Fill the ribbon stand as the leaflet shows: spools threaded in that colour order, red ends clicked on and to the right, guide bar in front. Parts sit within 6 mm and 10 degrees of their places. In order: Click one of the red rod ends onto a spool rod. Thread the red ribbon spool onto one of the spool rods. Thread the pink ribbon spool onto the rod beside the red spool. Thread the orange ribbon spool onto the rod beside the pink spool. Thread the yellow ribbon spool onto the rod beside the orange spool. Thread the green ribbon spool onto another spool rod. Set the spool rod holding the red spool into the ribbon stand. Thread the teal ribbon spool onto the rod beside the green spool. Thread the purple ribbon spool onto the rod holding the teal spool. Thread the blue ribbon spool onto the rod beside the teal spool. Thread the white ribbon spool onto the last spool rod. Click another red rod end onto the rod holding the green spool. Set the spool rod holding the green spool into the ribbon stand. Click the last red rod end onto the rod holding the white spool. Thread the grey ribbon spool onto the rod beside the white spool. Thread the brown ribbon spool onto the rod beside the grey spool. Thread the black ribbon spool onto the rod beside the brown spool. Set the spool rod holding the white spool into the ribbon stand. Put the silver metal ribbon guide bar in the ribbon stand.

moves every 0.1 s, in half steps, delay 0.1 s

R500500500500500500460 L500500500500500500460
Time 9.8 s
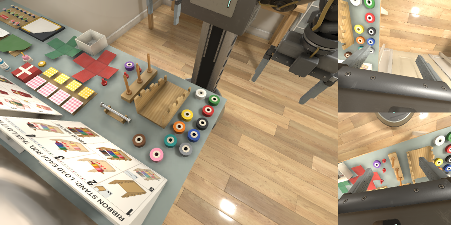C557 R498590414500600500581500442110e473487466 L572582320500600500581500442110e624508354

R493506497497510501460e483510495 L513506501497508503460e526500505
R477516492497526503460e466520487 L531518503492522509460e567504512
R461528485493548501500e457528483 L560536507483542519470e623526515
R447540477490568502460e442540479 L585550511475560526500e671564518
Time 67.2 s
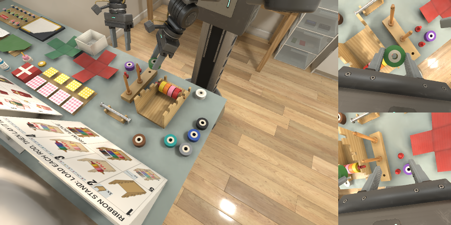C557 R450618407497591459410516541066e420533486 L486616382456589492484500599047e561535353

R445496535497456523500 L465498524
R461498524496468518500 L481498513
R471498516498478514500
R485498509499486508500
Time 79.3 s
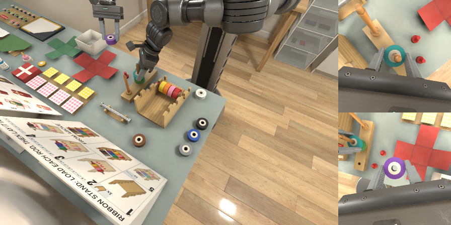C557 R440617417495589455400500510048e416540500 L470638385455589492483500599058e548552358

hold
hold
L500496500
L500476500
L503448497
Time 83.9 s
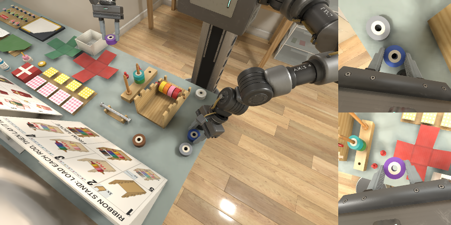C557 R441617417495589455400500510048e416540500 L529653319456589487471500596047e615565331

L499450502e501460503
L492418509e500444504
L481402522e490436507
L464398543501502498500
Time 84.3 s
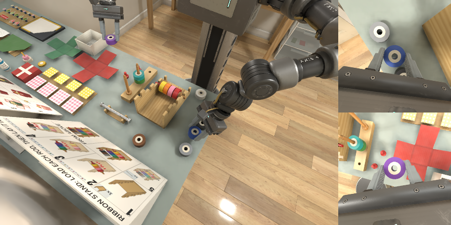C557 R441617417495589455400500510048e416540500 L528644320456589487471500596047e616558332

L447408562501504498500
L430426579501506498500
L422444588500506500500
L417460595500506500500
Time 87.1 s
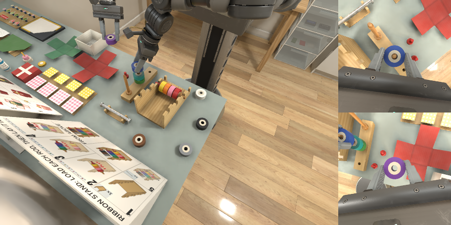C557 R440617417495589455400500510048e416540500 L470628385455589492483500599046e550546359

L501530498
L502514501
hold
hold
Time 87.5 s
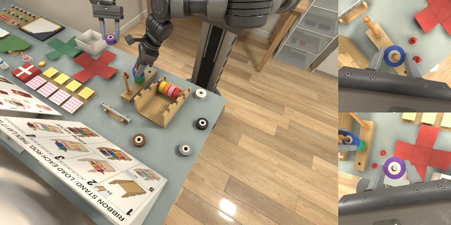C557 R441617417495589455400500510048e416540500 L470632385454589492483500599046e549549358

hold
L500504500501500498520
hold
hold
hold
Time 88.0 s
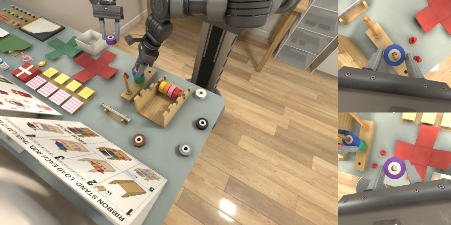C557 R440617417495589455400500510048e416540500 L470632385455589492483500599066e549549358

L502498501e502490501
L504482500500502500500
R503500497 L512464499500504500500
R519500487 L541464492499514497500
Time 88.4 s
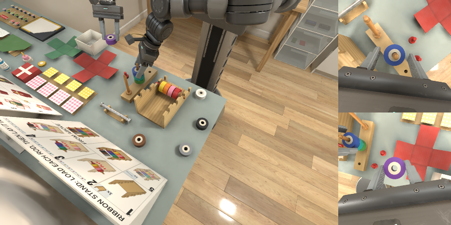C557 R440617417495589455400500510048e416539500 L471630385455589493484500599066e549547358

R538498473 L574476485501528494500
R565496452e519468417 L606492479501540494500
R585494437e530460391 L626504477501546494500
R594494430e541460376 L636516474500548496500
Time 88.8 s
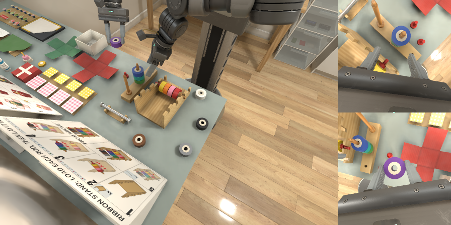C557 R449617410495589455400500510048e417536491 L487626383458591501505501600066e561542351

R590496435e546470385 L633520476502550496500
R578496442e546476400 L632524477503550499500
R564496454e544482421 L630526478503550499500
R548496466 L627530479504548502500
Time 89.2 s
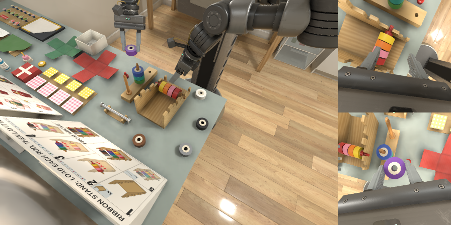C557 R468616396495589455400500510048e429528464 L517631377462591517542500591066e593546336

R532498477 L620530481503544503500
R516498489 L601532483503538503500
R505500498 L579532489503530503500
L550534491502520501500e549522498
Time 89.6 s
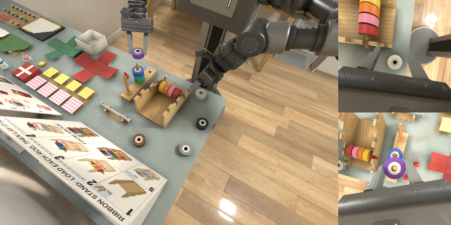C557 R473615393495589455400500510048e432528459 L536636374465590528563500578066e612552333

L526530496502510501500e522516499
L508518497
L503506499
R500500500
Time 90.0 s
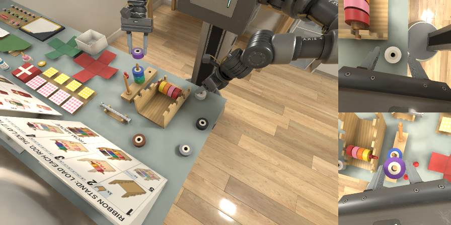C557 R472616393495589455400500510048e432528459 L541641373466589531568500573066e619556332

hold
hold
R498502490
R498502479
R498504469
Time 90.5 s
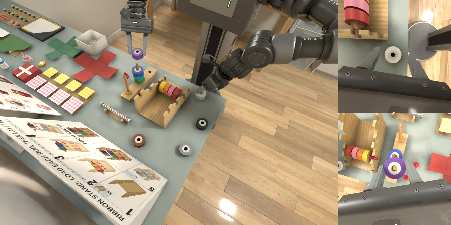C557 R472616391495589455400500510048e432528458 L541641373467589531568500573066e619556332

R496502463
R497502468
R497502477
R498510490
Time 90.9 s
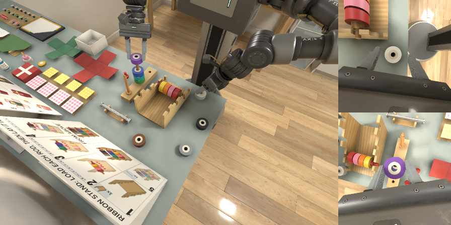C557 R471617385495589455400500510048e433530454 L541641373467589531568500573066e619556332

R499516497
R500526500
R500530500
R500540500
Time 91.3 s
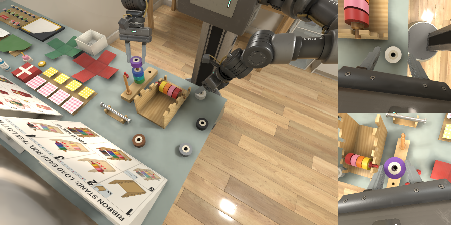C557 R471621384495589455400500510048e433534453 L541641373467589531568500573066e619556332

R500540500e499522488
R501528503
hold
hold
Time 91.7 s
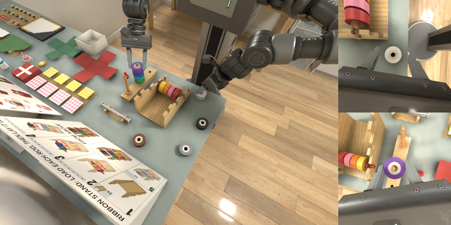C557 R471627385495589455400500510048e433537451 L541641373467589531568500573066e619556332

R500500500
hold
R500500500500498500518
hold
hold
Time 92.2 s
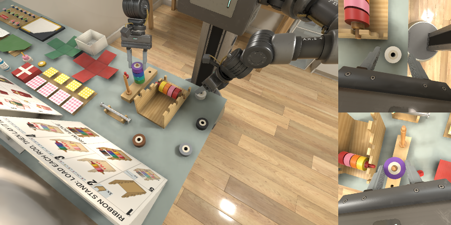C557 R471627384496589455400500509048e433537451 L541641373467589531568500573066e619556332

hold
hold
hold
R499490502 L500508500
R499472502 L500524500
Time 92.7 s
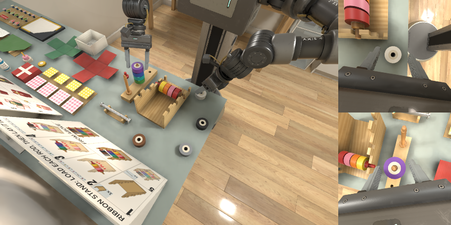C557 R471626385496589455400500509066e432537451 L541642373466589531568500573066e619556332

R498464510503492499500 L499538502
R498476525504480500500 L501544503
R493498545504466500500 L500542500
R490524561503452499500 L500532500
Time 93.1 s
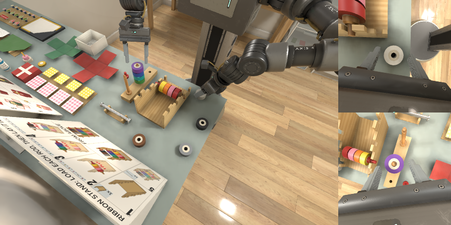C557 R471621388500590456400500500066e431534456 L541649373467589531568500573066e618561332

R488542571501444498468 L499520502500500500472
R487552573498444499500 L499508502
R490556568498450499500e457556573
R493558556498458499500e468552558
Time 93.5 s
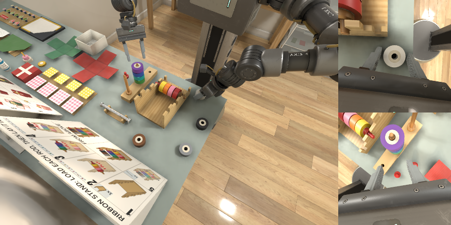C557 R468632404518590460409500460041e418546474 L541653373467589531568500573047e617565332

R497550536498470499500e479544537
R498542519498484499500e487538520
R499528508e496522505
R499514502500498500500
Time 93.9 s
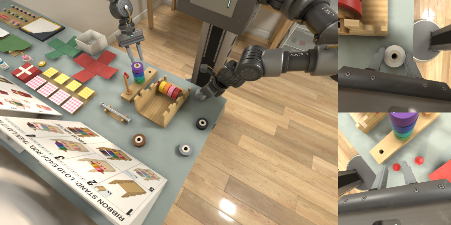C557 R468640409524589462415500447034e416552479 L541652373467589531568500573047e617565332

R500502500
hold
L500500500
R500504500
R501524503
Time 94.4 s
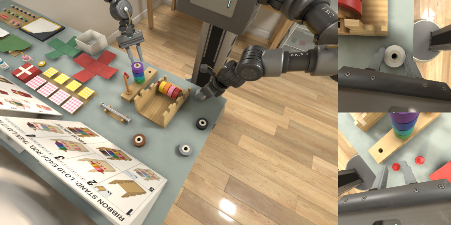C557 R468641409524589462416500447034e415553479 L541653373466589531568500573047e617565332

R501544503
R501550503
R499540502
R499522502
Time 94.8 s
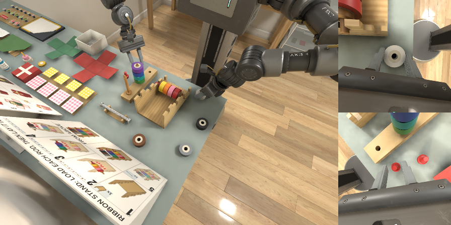C557 R468649409524589462416500446034e415560478 L541653373467589531568500573047e617565332

R500508500
hold
R500500500500500500466
hold
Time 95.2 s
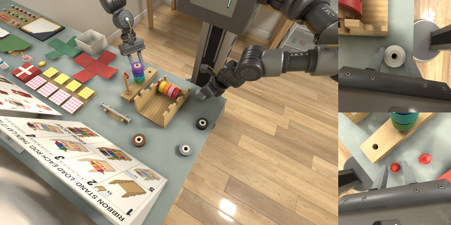C557 R468651409524589462415500447034e415561478 L541653373466589531568500573047e617565332

hold
hold
hold
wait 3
R500474500 L499478497
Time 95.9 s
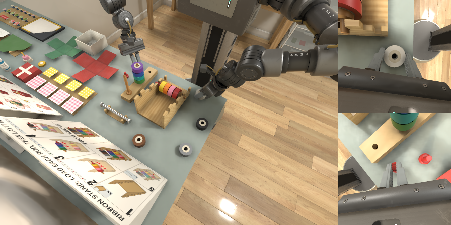C557 R468651409524589462415500447010e415561478 L541653373467589531568500573047e617565332

R501446498e500458509 L497454492499496497500
R501412494500502500500e508432508 L492434468498480495500
R503390484500504500500e513418506 L484426443497464492500
R503382464500508500500e521418492 L478430416495450491500
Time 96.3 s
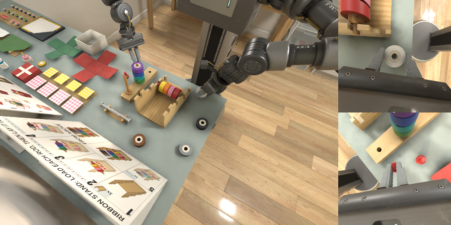C557 R468641409524589461415500447010e415553479 L540645370466590529564499577047e618559332

R505392443502510501500e527422473 L476438406495444491500
R506416431500512500500e533438455 L473448398496440494500
R506444431500514500500 L473454398496440498500
R503464443500512500500 L473456398496440500500e493470506
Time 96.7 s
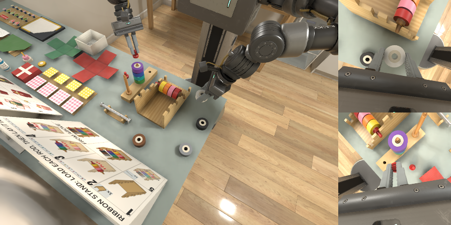C557 R469619399521589460412500453010e420538475 L536632352464592513531499595047e619549334

R504478462500508500500 L474460401495440502500e487474505
R502486481 L474460405496442505500e489480504
L475462413497446507500e488486503
L479468423499454508500
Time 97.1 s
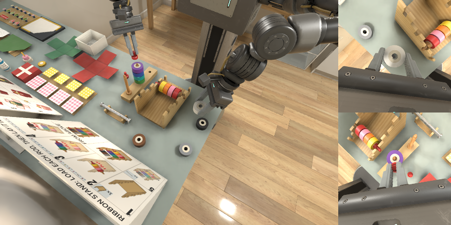C557 R469614390519589459409500458010e424534469 L530622329460592493484501599047e617543335

R500500500 L484474436497462507500
L490482454498472505500
L491486470498482504500
L496494485499492502500
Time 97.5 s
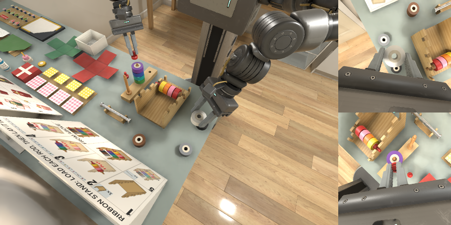C557 R469614390519589459409500458010e424534469 L527618317459590482461500592047e615542335

hold
L500500500
hold
hold
R502502495
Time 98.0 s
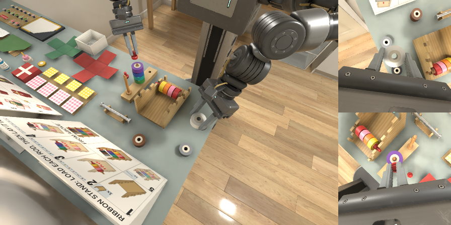C557 R469614390519589459409500458010e424534469 L526617316459589481459500591047e614542335

R506504487
R509504480
R510504478
R510504482
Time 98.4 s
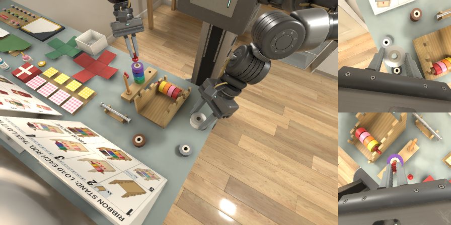C557 R471614387519589459409500458010e425534466 L526617316459589481459500591047e614542335

R508504486
R503504493
R501506498
R500510500
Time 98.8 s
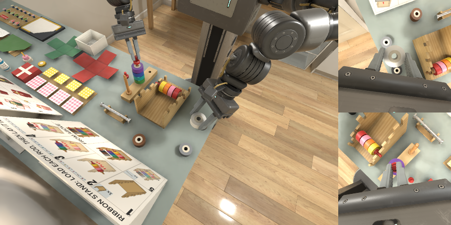C557 R472616385519589459409500458010e426535463 L526617316459589481459500591047e614542335

R500510500
R500512500
R500512500
hold
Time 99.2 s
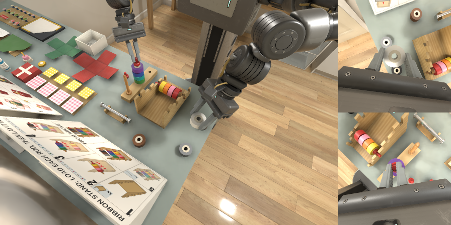C557 R472618384519589459409500458010e426537462 L526617316459589481459500591047e614542335

hold
hold
R499508502
R499514502
R499518502
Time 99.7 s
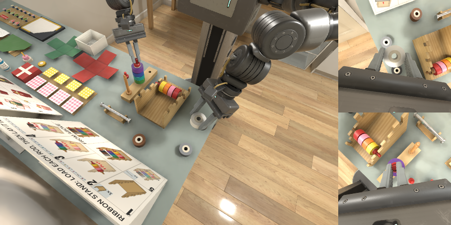C557 R472618384519589459409500458010e426537462 L526617316459589481459500591047e614542335

R499522502
hold
hold
R498512499
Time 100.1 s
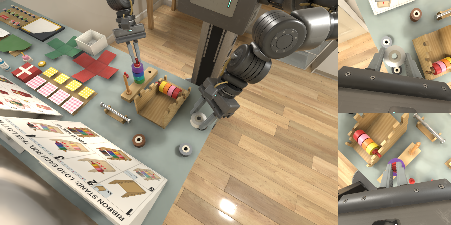C557 R472619385519589458409499458010e425538462 L526617316459589481459501591047e614542335

R498504499
R498496499
R500490500
R500488500
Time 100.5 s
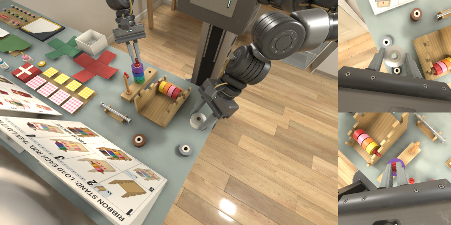C557 R472618384519589459409500458010e426537462 L526617316459589481459500591047e614542335

hold
hold
hold
R500506500
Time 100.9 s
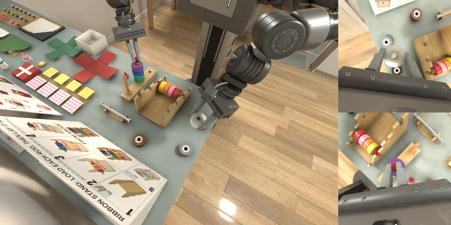C557 R472617384519589459409500458010e426537462 L526617316459589481459500591047e614542335

R500510500500500500540
R500508500500500500540
R499502502500500500540
R499500502500500500537
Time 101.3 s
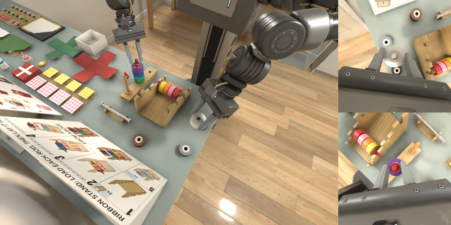C557 R472619384519589459409500458036e426538462 L526617316459589481459500591047e614542335

hold
hold
R500500500498500499500
R503508499489500495500
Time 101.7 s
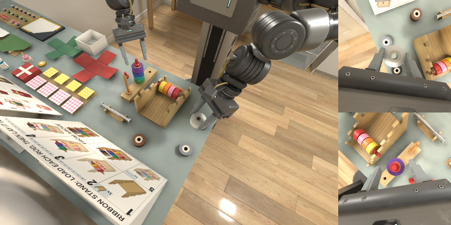C557 R472619385519589459409500458066e426538462 L526617316459589481459500591047e614542335

R503516499478500490500
R501526498464500482500e453576562
R501532498453500477500e446604583
R501538498446500474500e452630590
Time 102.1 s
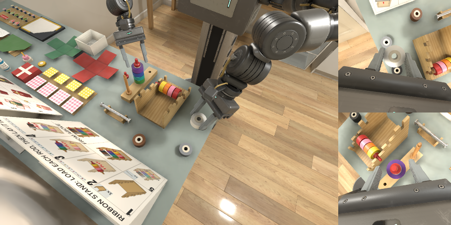C557 R472622384526578444409501458066e420546469 L526617316459589481459500591047e614542335

R501536498443500475500
R501536498443500475500
R499534497445502476500
R499530497451502478500
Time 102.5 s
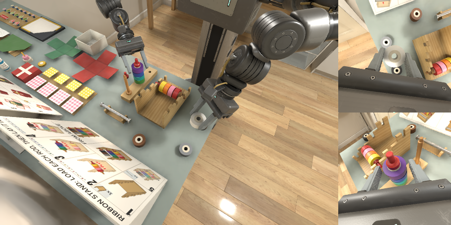C557 R473631383538543418409501458066e413579489 L526617316459589481459500591047e614542335

R498524499460502482500
R500518500469500486500
R500512500478500490472
R500506500487500494500
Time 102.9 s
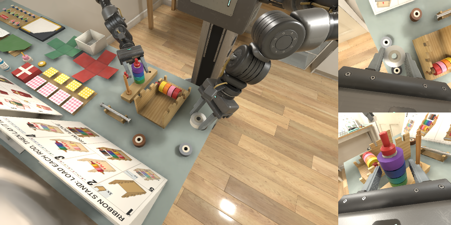C557 R472635383541520411409500458063e415593494 L526617316459589481459500591047e614542335

hold
hold
hold
hold
R500478500
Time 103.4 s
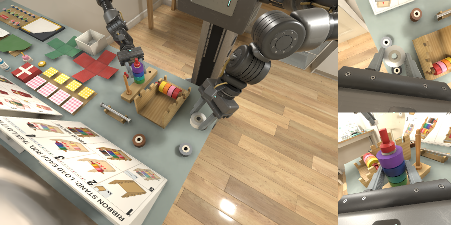C557 R472635383541517410409500459048e416595495 L526617316459589481459500591047e614542335

R502454501
R503442497507502494500
R508448492516504488500
R514460484531508474500
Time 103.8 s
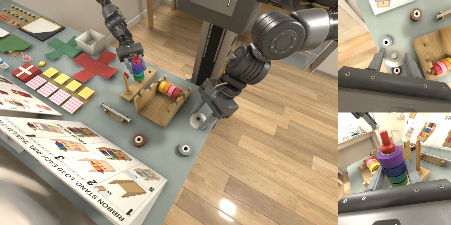C557 R473627383541519411409504460048e414589495 L526617316459589481459500591047e614542335

R520472478543514462500
R524484476552520455500e496440446
R527488475555526454500e503434429
R527492473558530453500
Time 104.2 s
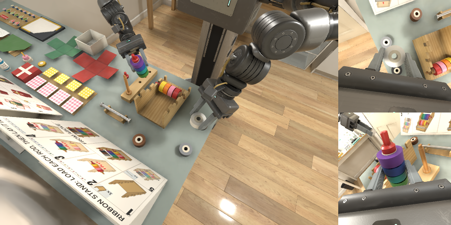C557 R476622379539533414410534472048e413581489 L526617316459589481459501591047e614542335

R527496475557534455500
R525496474556538457500
R525496474555542459500
R527498475554548461500e539430406
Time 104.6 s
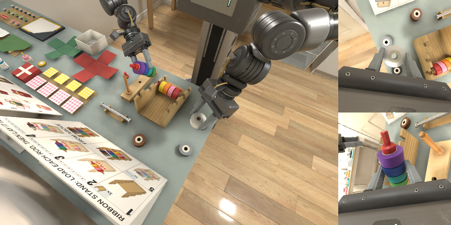C557 R482621373533557424427566518048e418565468 L526617316459589481459501591047e614542335

R527500475553550464500e547432409
R527502475550554465500e551440413
R527502475549556467500e559446415
R527502475548558471500
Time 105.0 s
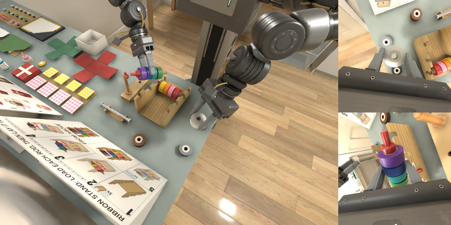C557 R487621368526573436455567558048e425556455 L526617316459589481459500591047e614542335

R527504475546562474500
R527508475545564478500
R527508475543566482500
R525514474540566485500
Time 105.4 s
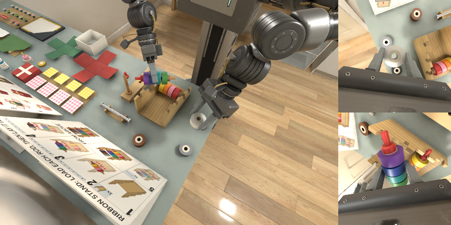C557 R492623362516588456504544590048e442547435 L526617316459589481459500591047e614542335

R524518476535564489500
R520526478529556493500
R520532480523546497500
R511534485513528499500
